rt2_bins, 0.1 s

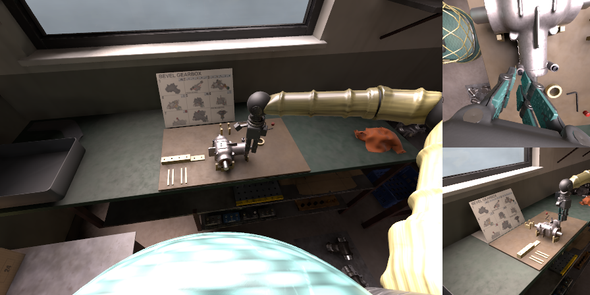R 661 -154 124, 1 0 -100, 96 -29 1, 14. Base. Head -2 49. Camera 129 -2 733, 66 -2 -75, -3 -100 0

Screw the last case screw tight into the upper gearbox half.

0 132 128 128 128 127 136 226 128 128 128 128 128
